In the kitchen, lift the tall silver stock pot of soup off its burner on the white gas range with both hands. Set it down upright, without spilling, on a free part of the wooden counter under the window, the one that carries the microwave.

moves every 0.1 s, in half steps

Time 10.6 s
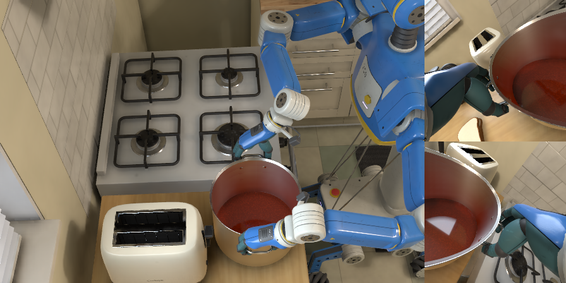C553 R516820474502599486400502499051t516513624i520586625m504572625e537779567 L517820408501599514600499502052t514489624i520414625m504428625e617801411

hold
R503486505 L505486505500500500500i501525497m500508498
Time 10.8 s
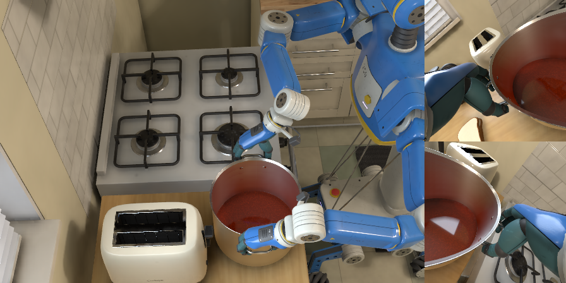C553 R516820474502599486400502499051t516513624i520586625m504572625e537779567 L517820408501599514600499502052t514489624i520414625m504428625e617801411

hold
hold
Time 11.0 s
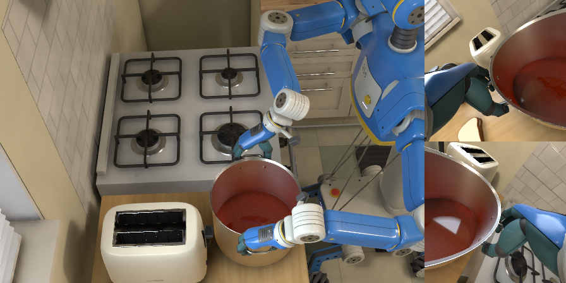C553 R516820474503599487400502499051t516513624i520586625m504572625e537779567 L517820408501599515600498502052t515489624i521414625m503428625e617801411

hold
hold
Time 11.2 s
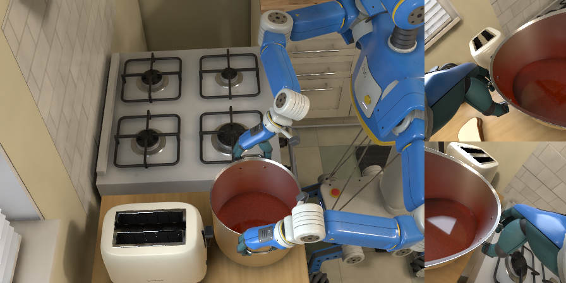C553 R516820474503599487400502499051t516513624i520586625m504572625e537779567 L517820408501599515600498502052t515489624i521414625m503428625e617801411

R506486507 L506484507
hold
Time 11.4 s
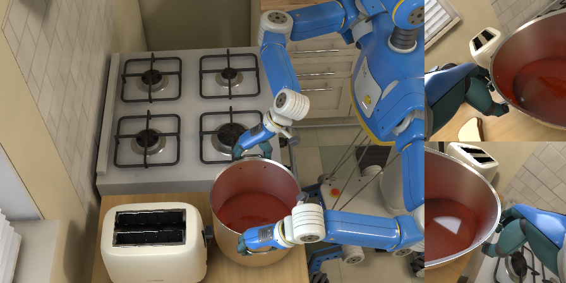C553 R516820474502599487400502499051t516513624i520586625m504572625e537779567 L517820408501599515600498502052t515489624i521414625m503428625e617800411

hold
hold
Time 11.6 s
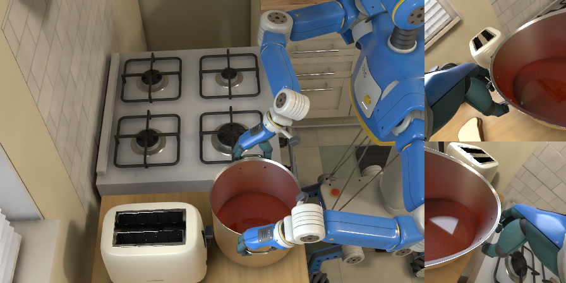C553 R516820474503599487400502499051t516513624i520586625m504572625e537779567 L517820408501599515600498502052t515489624i521414625m503428625e617800411

R506494507t501526495i500480498m501493498 L508492506t503472495i499520498m501506499
Rt500510499i500492500m500497499 Lt501489499i500508500m500502500
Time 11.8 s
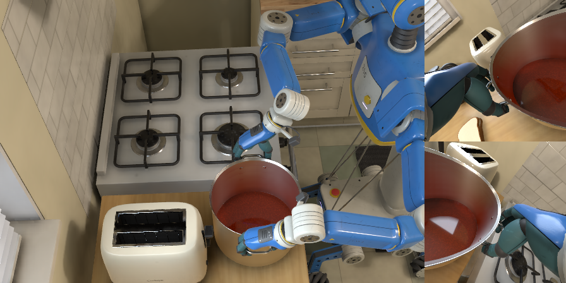C553 R516820474502599486400502499051t516513624i520586625m504572625e537779567 L517820408501599515600498503052t515489624i521414625m503428625e617800411

R506494507500500500500t500499500i500501500m500501500 Lt500501500i500499500m500499500
Rt500497500i500503500m500503500 L506492507t500503500i500498500m500498500
